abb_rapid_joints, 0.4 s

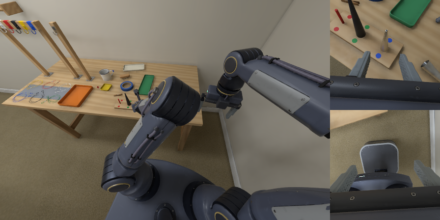R joints -41 13 -10 94 -15 84 34, 372 -94 291, 0 0 -100, 0 -100 0, 110. L joints -57 55 -77 131 -11 -12 55, 459 327 98, 57 47 -67, 64 -77 0, 55. Torso joints 468. Camera 43 22 674, 58 18 -80, 30 -96 0
T_ROB_R: MoveAbsJ [-41.4,12.6,-9.9,94.2,-14.9,84.4,34.4], vmax, fine, tool0;
T_ROB_R: g_MoveTo 110.0;
T_ROB_L: MoveAbsJ [-56.6,54.9,-77.0,130.5,-11.1,-12.5,55.1], vmax, fine, tool0;
T_ROB_L: g_MoveTo 55.1;
Set_torso [468.3];

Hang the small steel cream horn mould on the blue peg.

T_ROB_R: MoveAbsJ [-41.3,12.6,-9.9,94.2,-14.9,84.4,34.3], vmax, fine, tool0;
T_ROB_L: MoveAbsJ [-64.7,52.2,-81.7,132.9,-11.2,-7.8,54.2], vmax, fine, tool0;
